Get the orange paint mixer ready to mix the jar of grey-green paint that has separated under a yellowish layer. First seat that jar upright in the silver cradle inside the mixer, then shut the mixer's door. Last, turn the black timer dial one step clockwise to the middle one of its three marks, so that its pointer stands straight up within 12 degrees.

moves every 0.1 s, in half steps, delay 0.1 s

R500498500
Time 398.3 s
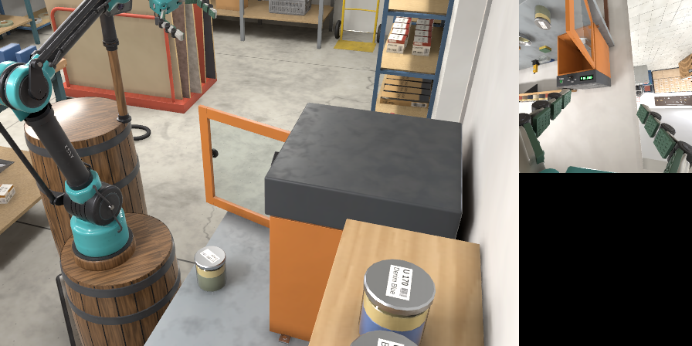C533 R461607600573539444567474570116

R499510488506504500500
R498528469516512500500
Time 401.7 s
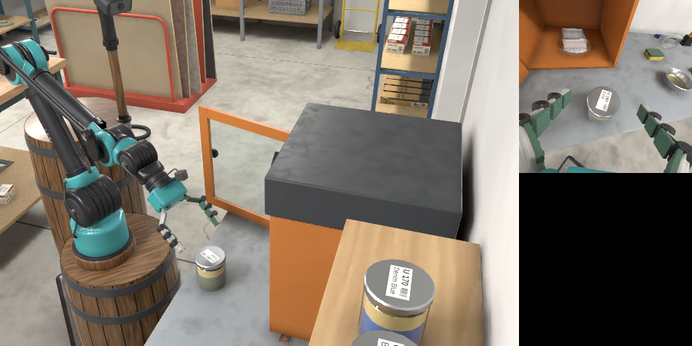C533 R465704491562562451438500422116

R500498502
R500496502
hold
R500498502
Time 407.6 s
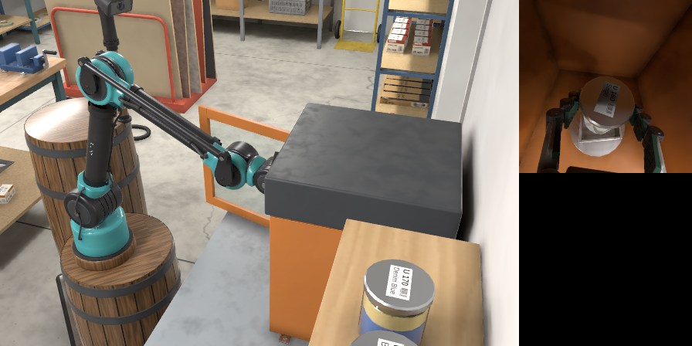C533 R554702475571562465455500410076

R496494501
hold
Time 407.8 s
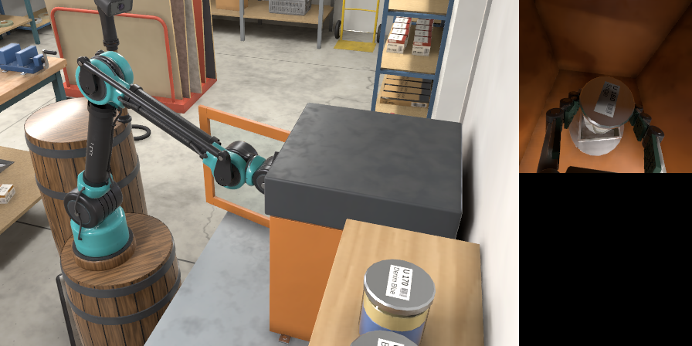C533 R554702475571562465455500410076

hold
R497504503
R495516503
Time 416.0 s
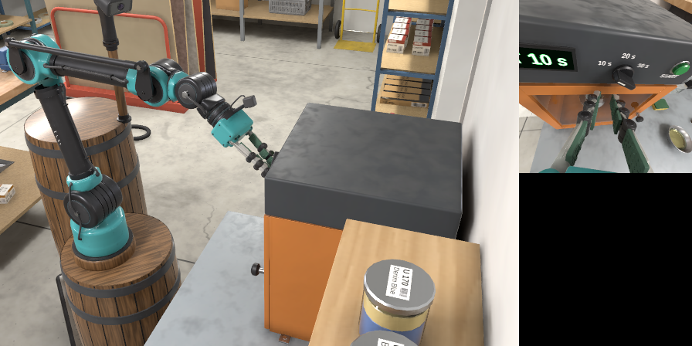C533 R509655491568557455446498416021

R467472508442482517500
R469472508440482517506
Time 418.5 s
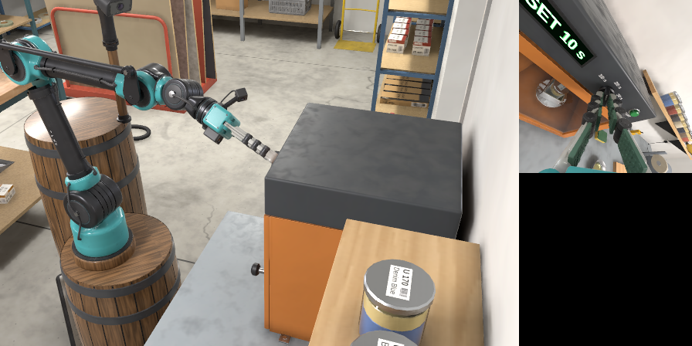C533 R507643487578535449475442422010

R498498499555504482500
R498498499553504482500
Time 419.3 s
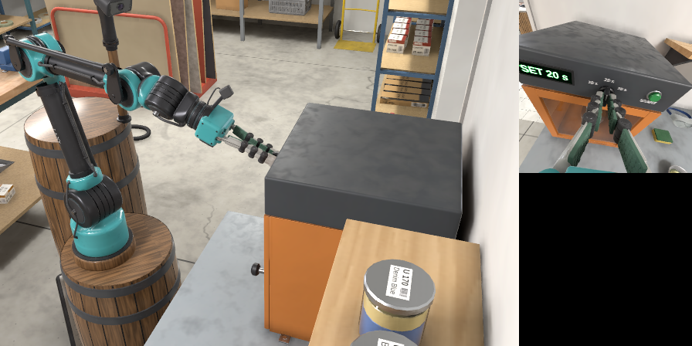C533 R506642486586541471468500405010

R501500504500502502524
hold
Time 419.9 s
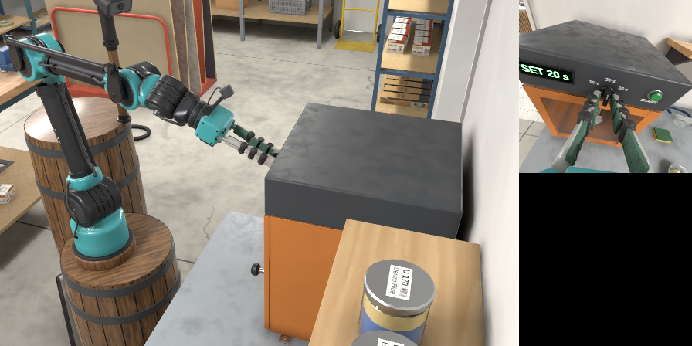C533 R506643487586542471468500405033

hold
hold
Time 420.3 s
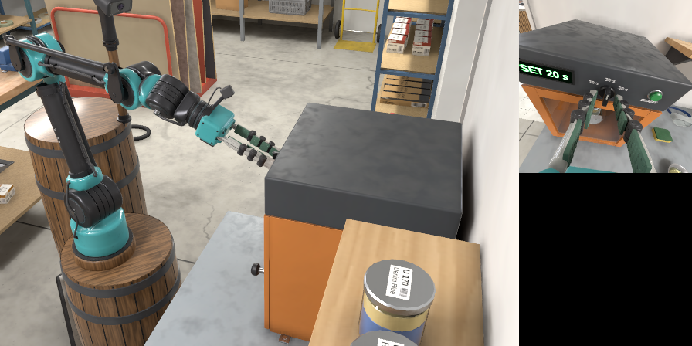C533 R505642487586542471468500405034

R441474521501500504540
R428476525503500512540
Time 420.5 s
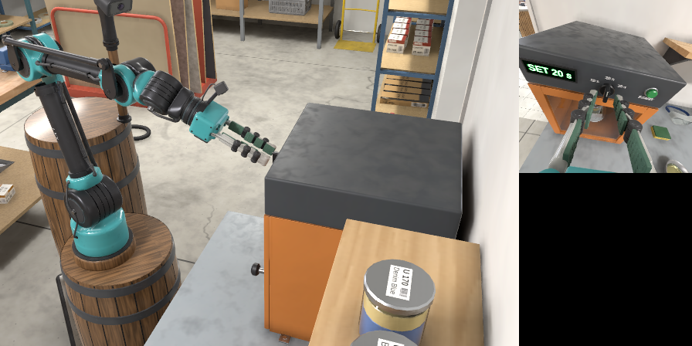C533 R499639489585543471468500405039

R423480528506500517540
R421484529508500523540
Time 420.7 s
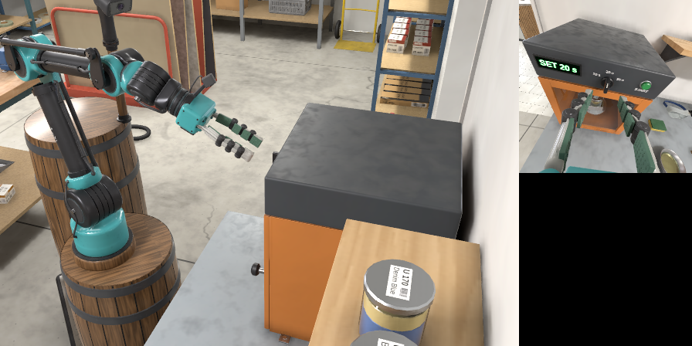C533 R491637492583549472468500405064

R428488525508500523540
R445490520507500519540
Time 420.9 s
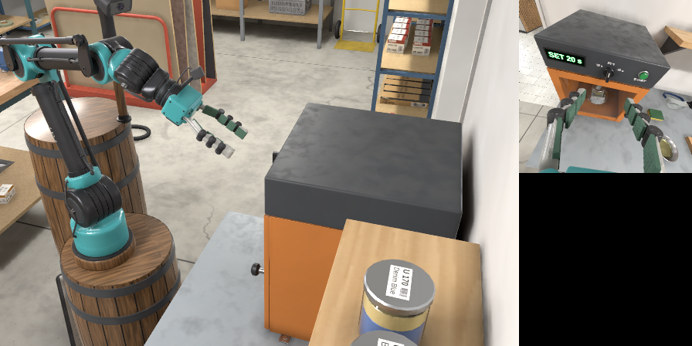C533 R483636494578557474468500405080

R466494513503500514536
R487496505
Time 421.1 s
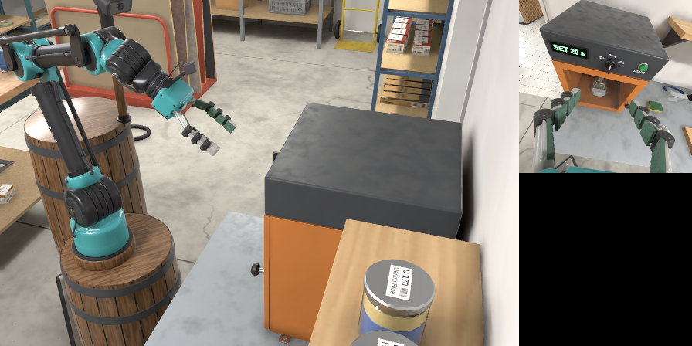C533 R479636496575561475468500405105

hold
hold
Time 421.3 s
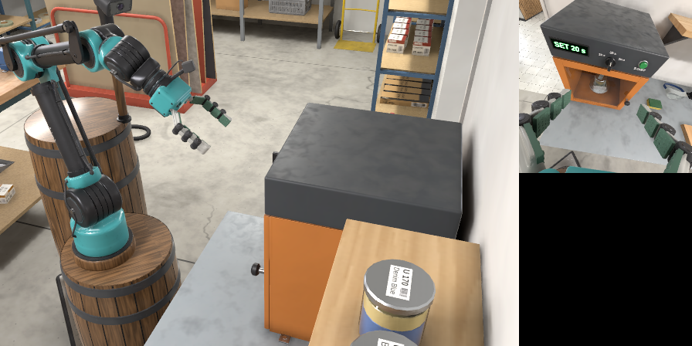C533 R479636496575562475468500405116

hold
hold
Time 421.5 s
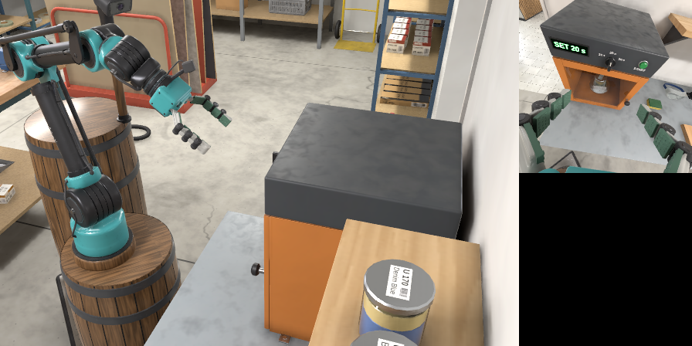C533 R479636496575562475468500405116

hold
hold
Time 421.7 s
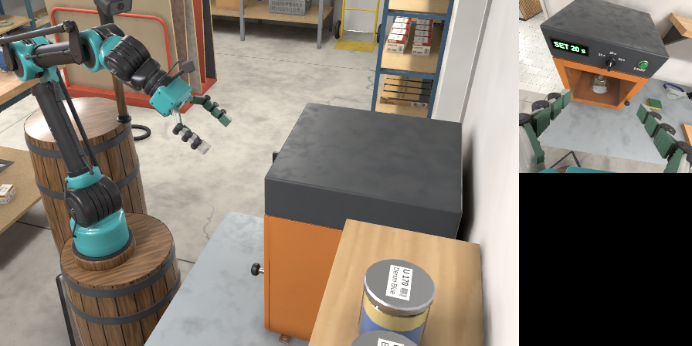C533 R479636496575562475468500405116

hold
hold
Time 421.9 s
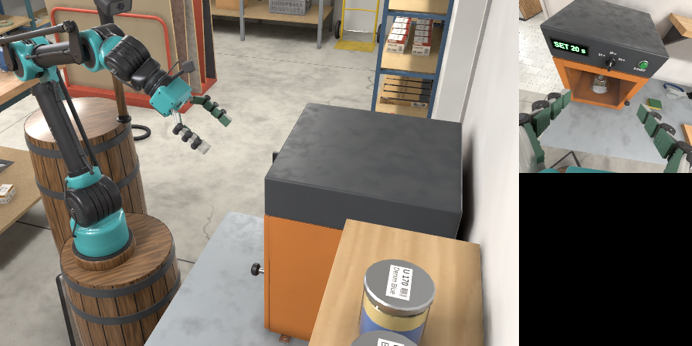C533 R479636496575562475468500405116

hold
hold
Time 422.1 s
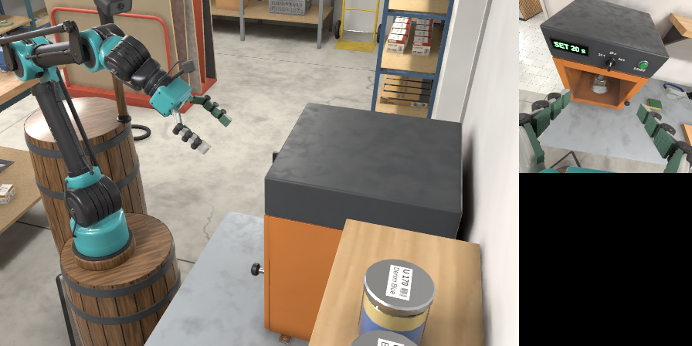C533 R479636496575562475468500405116

done
